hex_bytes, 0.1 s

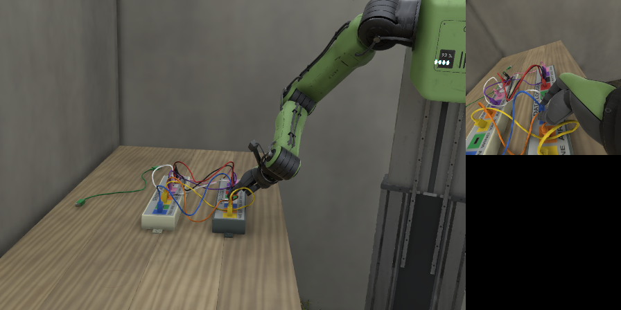R 18 460 1249, -73 66 14, 28 11 95, 2, tips 11 34 124, 17 58 126, 6 45 62, -10 44 55. Base. Camera 543, 1 27 96, 100 -4 0

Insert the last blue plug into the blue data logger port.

7FA80A8007E07F87F6FFF800800800800800800800800800800800800800800800
